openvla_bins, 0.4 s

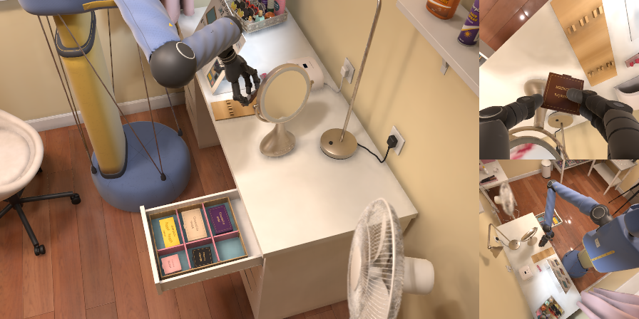R 37 -254 1795, 41 62 67, 36 -78 51, 50, tips 0 -38 176, 15 22 174, -15 46 178. Base. Camera 1558, 2 -63 -77

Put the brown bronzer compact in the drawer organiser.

104 195 96 104 106 120 59 128 128 128 128 128 128 128 128 128 128 128 128
